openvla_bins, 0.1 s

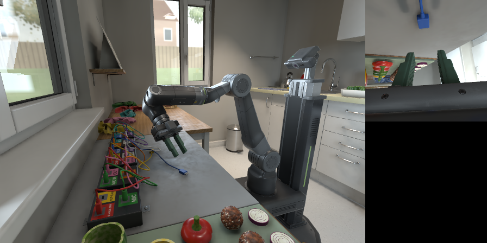R -11 113 659, 51 80 -31, 71 -19 67, 33. Base. Camera 1103, -2 -97 -25

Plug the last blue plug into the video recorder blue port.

128 130 128 128 128 128 76 128 128 128
